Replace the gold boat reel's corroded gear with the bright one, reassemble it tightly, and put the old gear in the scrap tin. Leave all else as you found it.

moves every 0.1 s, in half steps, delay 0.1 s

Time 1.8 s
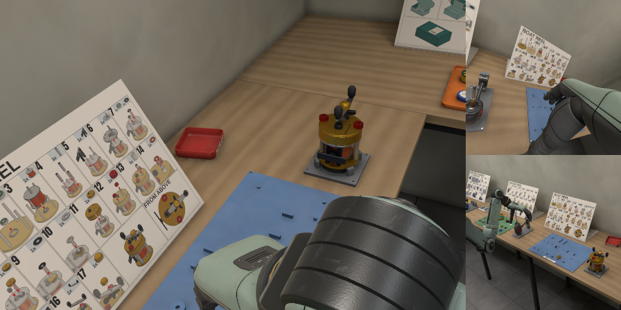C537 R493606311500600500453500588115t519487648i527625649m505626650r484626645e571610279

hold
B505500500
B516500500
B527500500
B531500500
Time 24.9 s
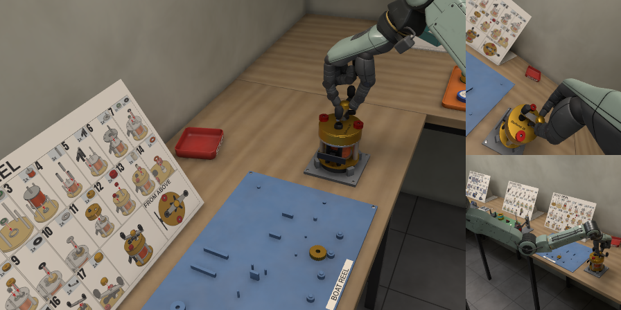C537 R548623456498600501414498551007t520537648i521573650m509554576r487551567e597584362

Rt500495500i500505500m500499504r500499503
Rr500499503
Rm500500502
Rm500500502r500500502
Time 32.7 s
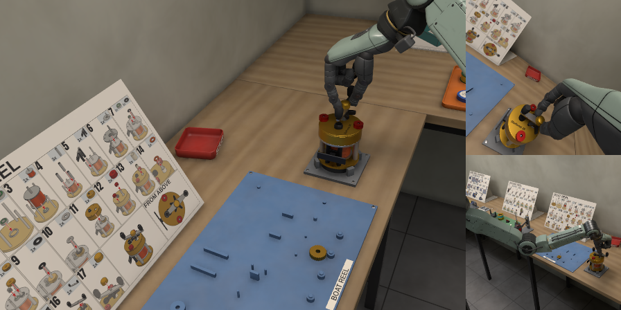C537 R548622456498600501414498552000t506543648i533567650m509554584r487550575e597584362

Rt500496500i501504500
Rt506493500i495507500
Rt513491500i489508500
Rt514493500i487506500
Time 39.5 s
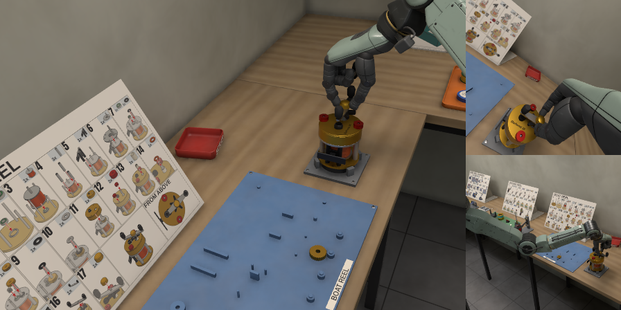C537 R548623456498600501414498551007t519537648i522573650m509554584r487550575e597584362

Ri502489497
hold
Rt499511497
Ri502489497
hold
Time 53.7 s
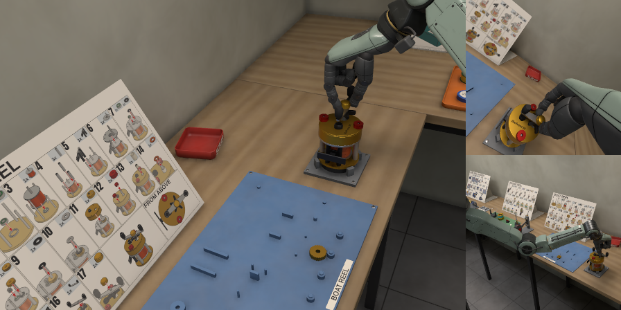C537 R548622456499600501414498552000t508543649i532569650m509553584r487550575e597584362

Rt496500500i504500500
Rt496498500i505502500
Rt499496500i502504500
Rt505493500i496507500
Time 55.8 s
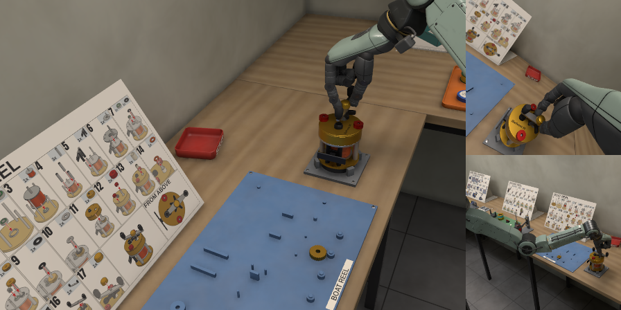C537 R548622456499600501414498552000t507544649i533568651m509553584r487550575e597584362

Ri503504500
Rt502495500i499506500
Rt509492500i492508500
Rt514492500i487507500
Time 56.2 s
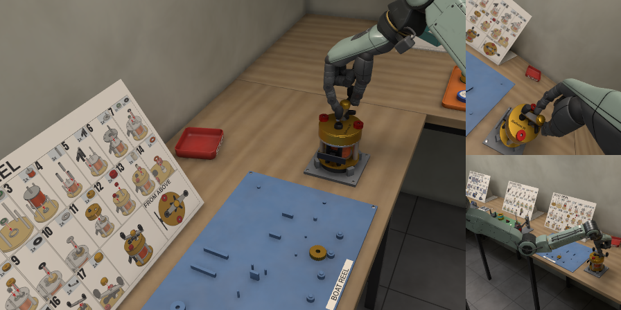C537 R548623456499600501414498552001t503542649i536571651m509553584r487550575e597584362

Rt513495500i488504500
Rt508501499i493498499
Rt504507499i498492499
Rt502511498i500488498
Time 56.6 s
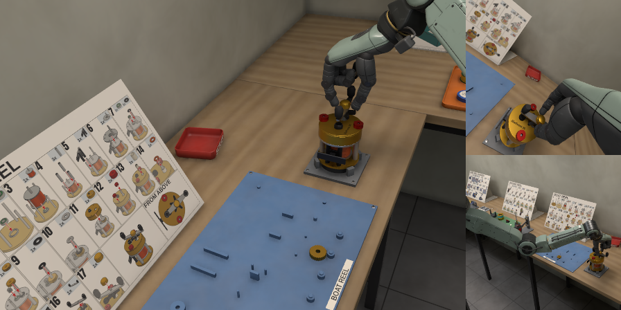C537 R548623456499600501414498552011t519535649i522577650m509553584r487550575e597584362

Rt499510498i501489498
hold
Ri502490498
Rt499510498i503490498
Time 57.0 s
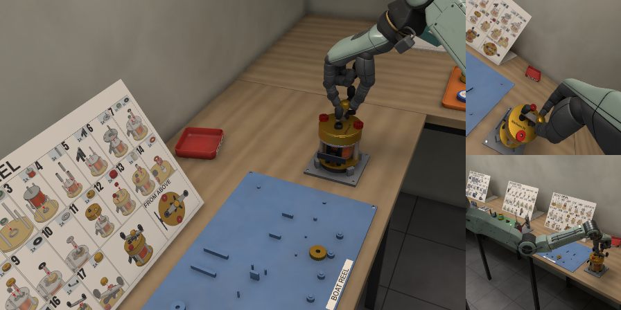C537 R548622456499600501414498552006t519538649i521574651m509553584r487550575e597584362

Rt498510498i503490497
Ri503490497
Rt498510498
Ri502490497
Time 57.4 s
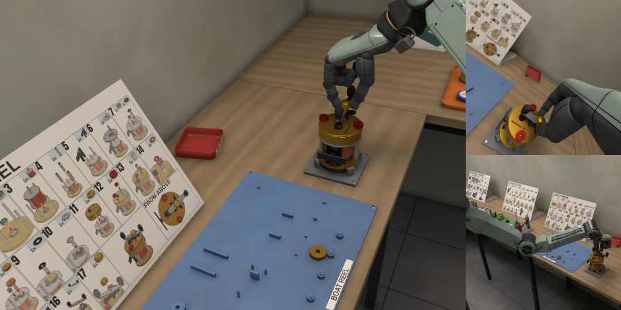C537 R548622456499600501414498552005t516539649i524573651m509553584r487550575e597584362

Rt500510498
Rt499500500i501500500
Rt499497500i502503500
Rt499496500i502504500
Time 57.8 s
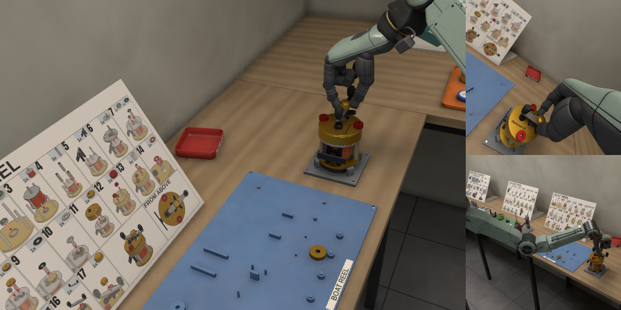C537 R548622456499600501414498552005t513539649i526573651m509553584r487550575e597584362

Rt500496500i500504500
Rt503497500i497503500
Rt506498500i495502500
Rt506499500i494501500
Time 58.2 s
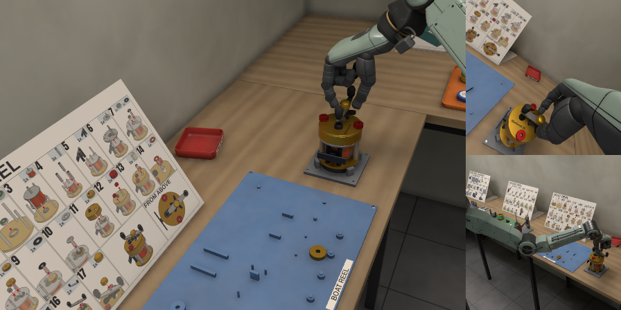C537 R548623456499600501414498552011t513535649i527578651m509553584r487550575e597584362

Rt504501500i496498500
Rt502506499i499493499
Rt502511498i501489498
Rt501512498i501489498
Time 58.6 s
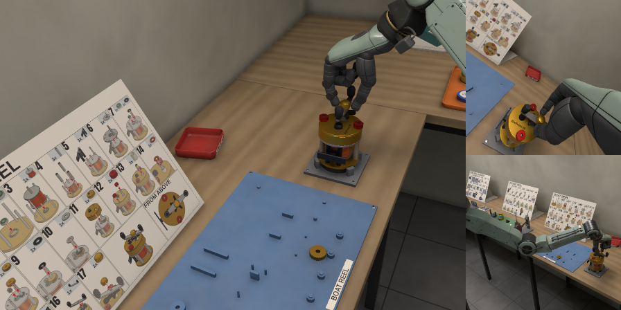C537 R548623456499600501414498552012t519535649i521577651m509553584r487550575e597584362

Rt499510498
hold
Ri502490497
Rt499509498
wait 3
Ri502490497
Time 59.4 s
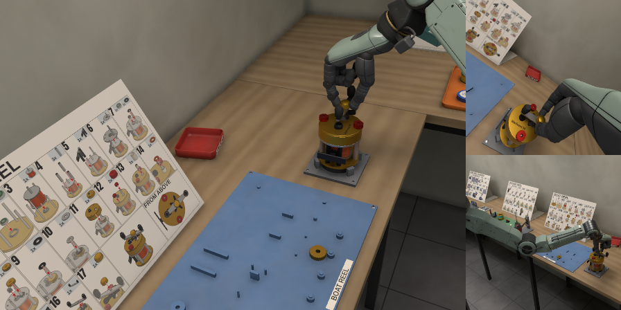C537 R548623456499600501414498552006t518538649i521574651m509553584r487550575e597584362

hold
Rt501506498i501495498
Rt500499499i501501499
Rt500495500i501505500
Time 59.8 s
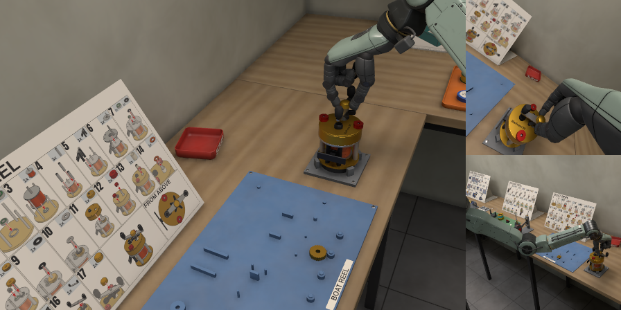C537 R548623456499600501414498552007t518538649i522574650m509553584r487550575e597584362

Ri500504500
hold
Rt501499500i498501500
hold
Rt499500500i501500500
Rt501500500i499500500m500500502r500499502
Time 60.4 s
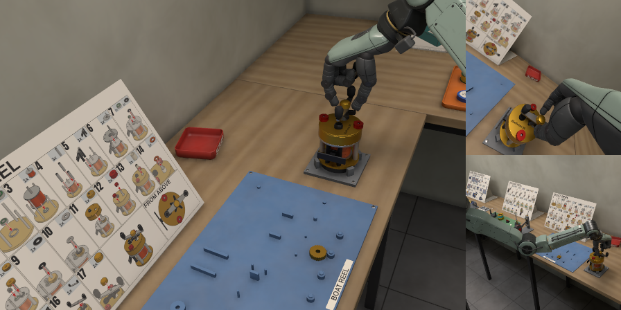C537 R548623456499600501414498552013t518534649i522579650m509553584r487550575e597584362

Rm499499505r500499504
Rr500499504
Rt501505500i500496500
R500498500t500506500i500494500m500500501
Ri501494500
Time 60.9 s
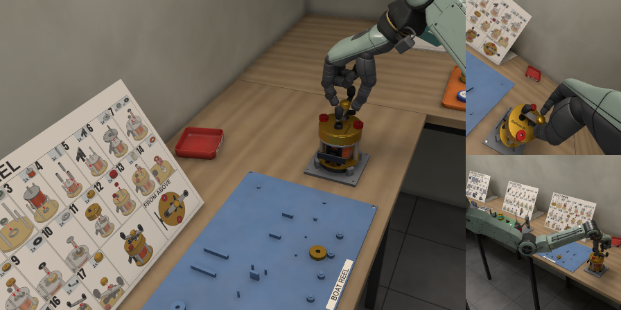C537 R548623456499600501414498552012t519535649i521579650m508552589r487549579e597584362

R500498500500502502500t500500499
R500498500500494502500t500504498i501495498r500500499
R500500498500476500500t501509497i501492497m500500496r500500496
R500498498500466500500
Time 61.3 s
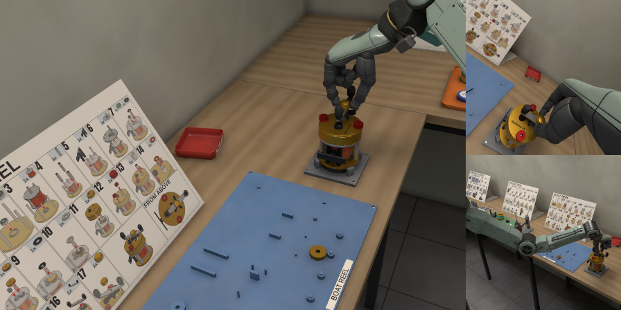C537 R548622456498600501414498550007t520537648i521575651m508552589r487549580e598584363

R500498500500464500500m500500496r500500496
R500498500500472500500m500500496r500500497
R500496500m500500496r500500497
Rt500507499i501494499m500500496r500500497
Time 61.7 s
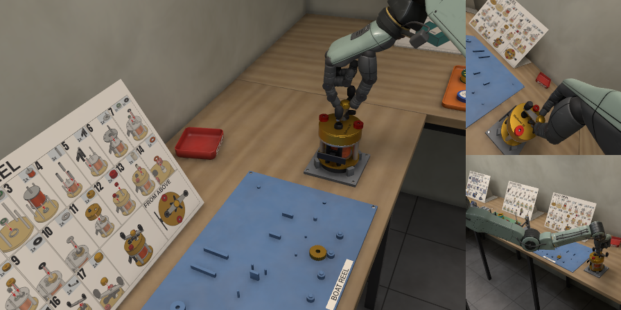C537 R548622456498600501404498527006t520538648i521574650m508553584r487549574e598575368

Rt499504499i500497499m500500496r500501497
Rm500500498
R500490500m500500501r500501500
R500472500r500500501
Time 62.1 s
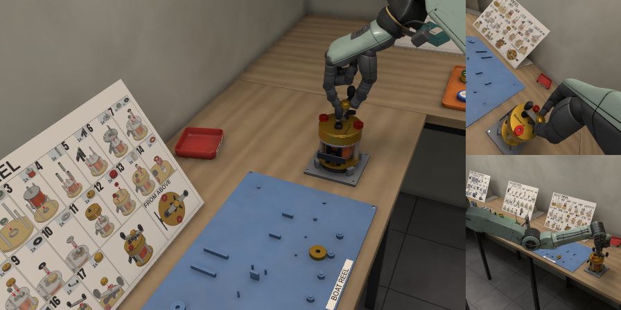C537 R548622456498600501404498527007t520538649i521574650m508553579r487549571e598575369

R501460494500502500500
R500460484498506500500t500501500i500498500m500500501r500500501
R497472472498512500500t500501500i500498500
R497488470500514500500t500498501i500501501m500500508r500499508
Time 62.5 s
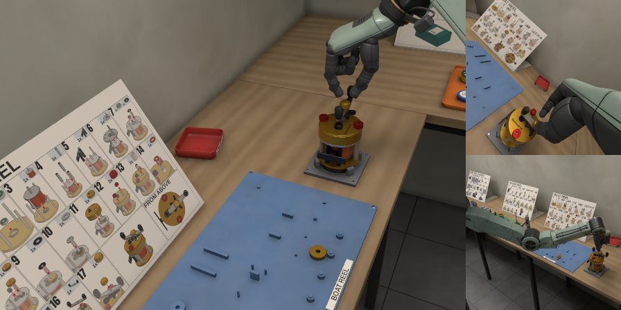C537 R548615454498600500404498529001t520542647i521571649m508553581r487550572e598576368

R498500482500508500500t500501501i500498501m500500508
Rt500502501
R500502502498500500500t500504500i500496500
Rt500504500i501495500
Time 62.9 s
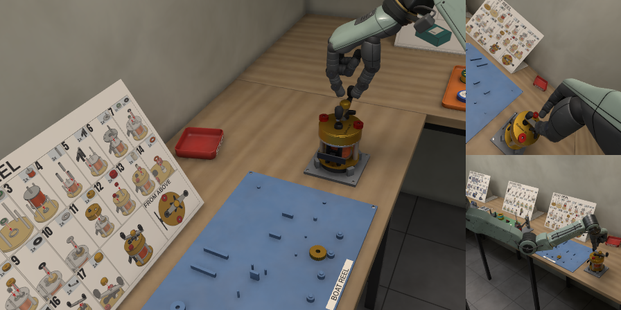C537 R548613450498600501406498535000t520542649i521570650m508552589r487548579e598582364

Rt500504500i501495500
Rt500499500i500498500
R500500504500506500500t500494500i499507500
R501502512500512500500t500491500i499511500
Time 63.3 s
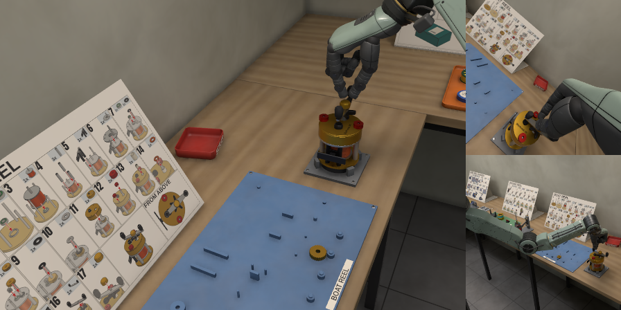C537 R548613450498600500406498535000t520546649i522565650m508553589r487549580e598582364

R502504518500516500500t500489500i499513500
R502506520500520500500
R500504516502518500500t500496500
R501502512502512498500
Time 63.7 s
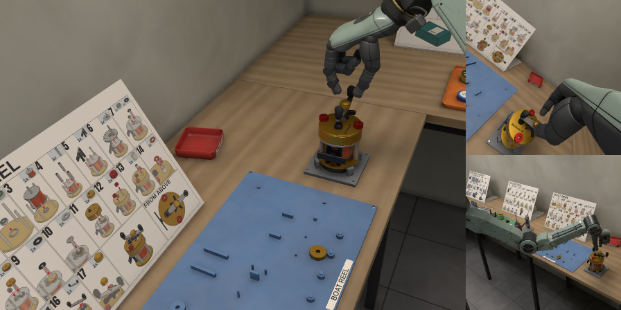C537 R548614454498600500411498546012t520534648i521578650m508553589r487549580e597582364

R501502506500506498500
R500500502i499500500
hold
hold
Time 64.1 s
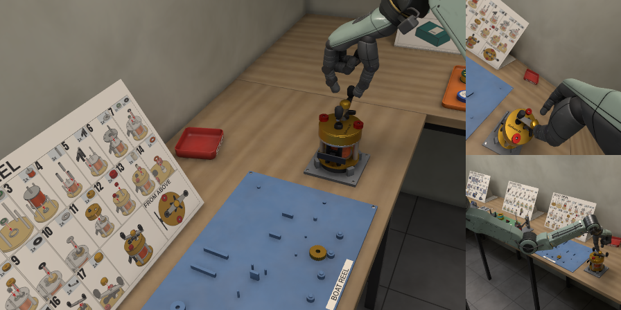C537 R548614456499600500414499551013t520533649i520579650m508553589r487549580e597582364

R500518500
R500536500
R500540500500502500500
R500530500
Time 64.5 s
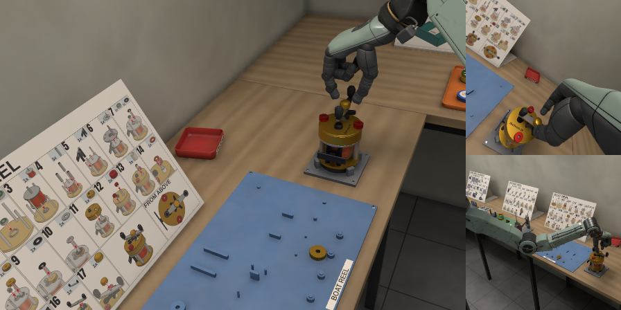C537 R548619456499600500414499551013t520533649i520579650m508553589r487549580e597583363

R500516500
hold
hold
Rt500501500i501497500
Rt500505500i501494500
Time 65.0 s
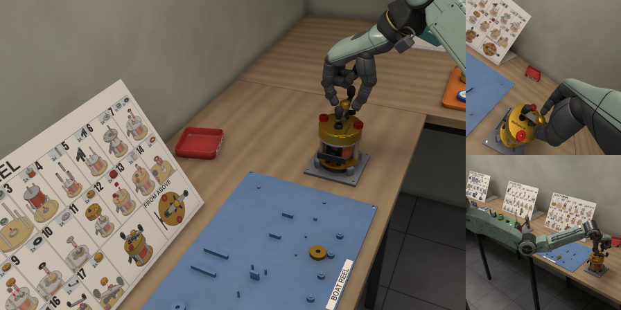C537 R548623456499600501415499552013t520533649i520579650m508553589r487549580e597584362

Ri501494500
Rt500504500i501494500
Rt500504500i500499499
Rt500502499i500495498
Rt500506498i501491497m500500496r500500497
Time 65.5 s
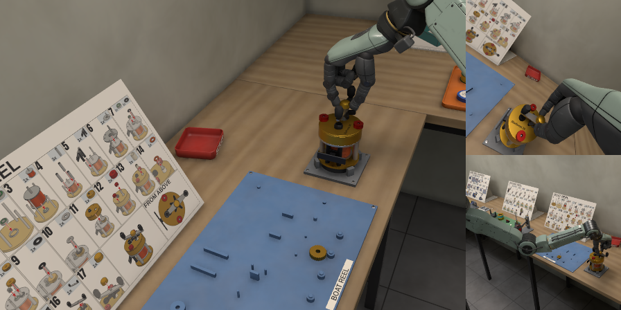C537 R548622456499600501415499552007t520537649i521575651m508553589r487549580e597584362

Rt500506498i501490498r500500496
Rm500500496
Rm500500496r500500497
Rm500500496r500500497
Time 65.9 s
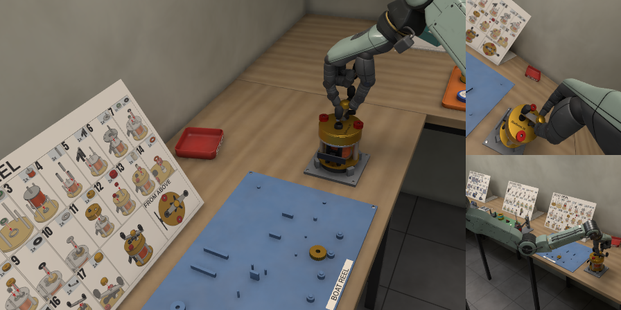C537 R548623456499600501415499552006t520538648i521573651m508553585r487549576e597584362

Rm500500496r500500497
Rm500500496r500500497
Rm500500496r500501497
hold
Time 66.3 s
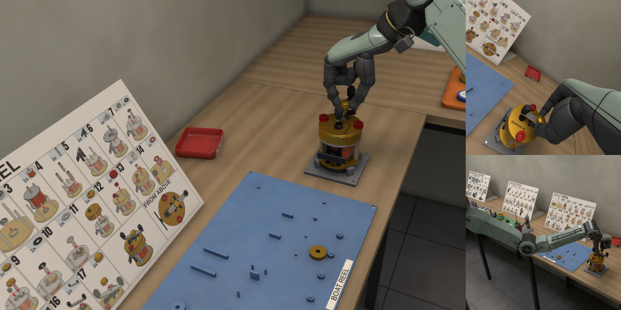C537 R548623456499600501415499552006t520538648i521573651m508553580r487549572e597584362

Rm500501497r500501497
hold
hold
Rr500502499
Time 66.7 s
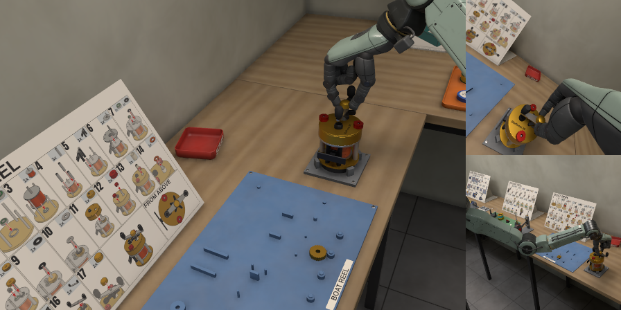C537 R548623456499600501415499552007t520538648i521573651m508554576r487550568e597584362

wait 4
Rt501503499i501497499m500500501r500500501
Rt500496500i500504500m500500503r500499502
Rt498495500i502504500m500500504r500499503
Rt493497500i507502500r500499503
Rt487503500i512497500m500500502r500500503
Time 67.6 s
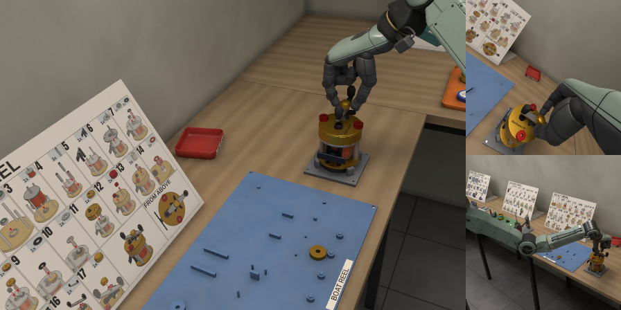C537 R548623456499600501415499552012t519534648i522577651m508554580r487551570e597584362

Rt485507500i513494500m500500502
Rt490508500i508492500r500500502
Rt498508500i502492499m500500502
Rt505509499i496491498
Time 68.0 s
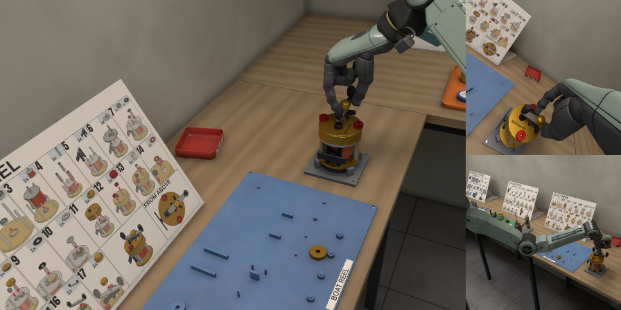C537 R548623456499600501415499552002t503541648i537570651m508554582r487551573e597584362

Rt508509499i495491498r500500501
Rt508505500i496495499m500500501
hold
Rt508504500i496495498
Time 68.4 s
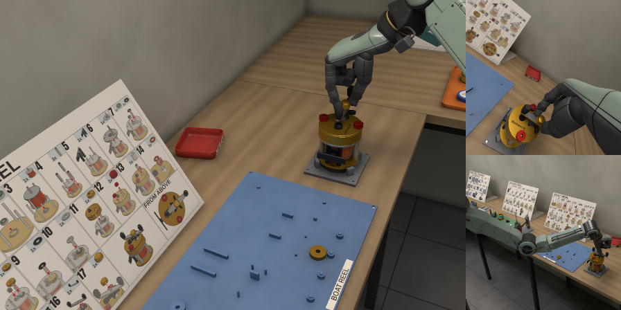C537 R548622456499600501415499552000t506544649i533567651m508554583r487551574e597584362

Rt508504499i496495498
Rt509504499i496495498m500500501
Rt509505498i495495497r500500501
Rt509506498
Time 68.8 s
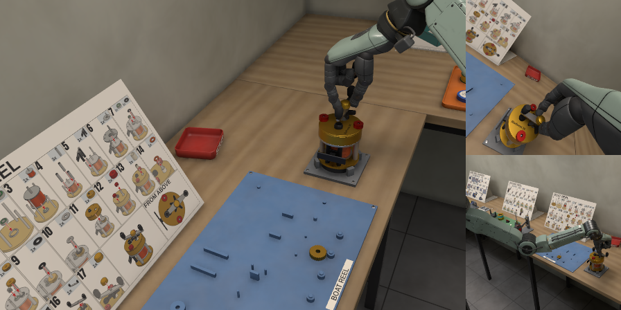C537 R548622456499600501415499552001t510541649i530570651m508554584r487551574e597584362

Rt509506498i496494497
Ri497493498
Rt502498500i499501500
Rt499496500i501504500
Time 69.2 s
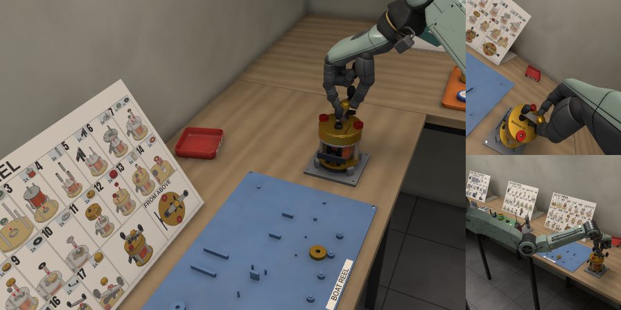C537 R548623456499600501415499552005t514539649i525573651m508554584r487551575e597584362

Rt498496500i502504500
Rt496498500i504502500
Rt493502500i507498500
Rt491505500i509495500
